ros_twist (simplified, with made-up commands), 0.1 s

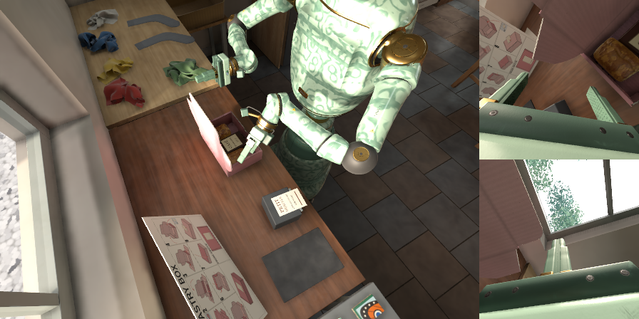R 528 -169 337, 100 1 5, -5 -7 100, 0. L 505 134 204, 63 10 -77, -66 -45 -60, 105. Base. Camera 737 533 950, -23 -45 -86, -86 50 -4

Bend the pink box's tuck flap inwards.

right_twist: {linear: {x: 0.063, y: 0.144, z: 0.004}, angular: {x: -0.13, y: -0.16, z: 0.08}}
right_gripper: {position: 0.000}
left_twist: {linear: {x: 0.130, y: 0.072, z: 0.044}, angular: {x: 0.57, y: -0.43, z: -0.91}}
left_gripper: {position: 0.108}
cmd_vel: {linear: {x: 0.000, y: 0.000}, angular: {z: 0.00}}
